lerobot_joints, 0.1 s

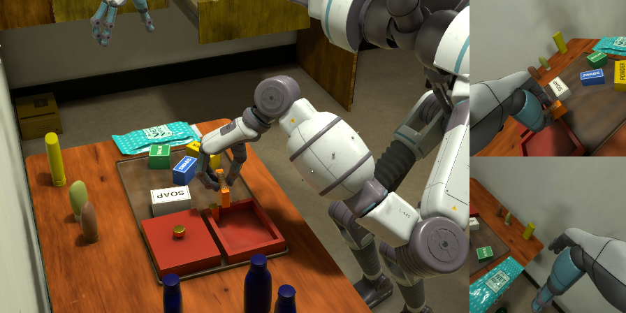R joints 35 87 25 112 83 -79 22, 631 -543 292, 0 0 -100, 100 0 0, 119, tips 21 -14 152, 30 130 154, 6 130 155. L joints 88 25 -47 120 43 -96 34, 685 -36 118, 1 0 -100, -86 51 -1, 12, tips 22 -42 153, 29 -75 154, 5 -74 154. Torso joints 288. Base. Camera 1374 920 972, -50 -66 -56, -80 61 0
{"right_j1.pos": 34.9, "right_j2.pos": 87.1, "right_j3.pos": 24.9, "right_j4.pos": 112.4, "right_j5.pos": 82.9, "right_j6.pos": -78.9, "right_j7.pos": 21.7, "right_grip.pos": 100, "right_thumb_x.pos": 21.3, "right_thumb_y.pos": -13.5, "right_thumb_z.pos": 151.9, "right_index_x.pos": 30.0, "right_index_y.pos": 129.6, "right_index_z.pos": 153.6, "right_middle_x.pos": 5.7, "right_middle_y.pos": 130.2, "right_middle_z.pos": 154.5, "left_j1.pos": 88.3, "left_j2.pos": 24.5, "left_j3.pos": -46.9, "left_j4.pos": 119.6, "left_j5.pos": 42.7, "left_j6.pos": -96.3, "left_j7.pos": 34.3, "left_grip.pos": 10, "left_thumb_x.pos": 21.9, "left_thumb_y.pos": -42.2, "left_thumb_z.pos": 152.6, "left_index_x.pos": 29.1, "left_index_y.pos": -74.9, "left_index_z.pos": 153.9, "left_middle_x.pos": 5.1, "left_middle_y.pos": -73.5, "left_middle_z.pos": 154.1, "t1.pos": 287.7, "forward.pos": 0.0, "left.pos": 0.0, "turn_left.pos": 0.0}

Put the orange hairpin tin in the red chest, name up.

{"right_j1.pos": 34.9, "right_j2.pos": 87.2, "right_j3.pos": 24.9, "right_j4.pos": 112.4, "right_j5.pos": 82.9, "right_j6.pos": -78.9, "right_j7.pos": 21.7, "right_grip.pos": 100, "right_thumb_x.pos": 21.2, "right_thumb_y.pos": -13.5, "right_thumb_z.pos": 151.9, "right_index_x.pos": 30.0, "right_index_y.pos": 129.5, "right_index_z.pos": 153.6, "right_middle_x.pos": 5.7, "right_middle_y.pos": 130.2, "right_middle_z.pos": 154.5, "left_j1.pos": 87.7, "left_j2.pos": 26.8, "left_j3.pos": -45.3, "left_j4.pos": 118.6, "left_j5.pos": 39.7, "left_j6.pos": -97.7, "left_j7.pos": 37.7, "left_grip.pos": 0, "left_thumb_x.pos": 23.6, "left_thumb_y.pos": -58.5, "left_thumb_z.pos": 147.7, "left_index_x.pos": 29.1, "left_index_y.pos": -64.3, "left_index_z.pos": 150.1, "left_middle_x.pos": 5.7, "left_middle_y.pos": -67.7, "left_middle_z.pos": 151.7, "t1.pos": 287.6, "forward.pos": -0.1, "left.pos": -0.1, "turn_left.pos": 0.0}
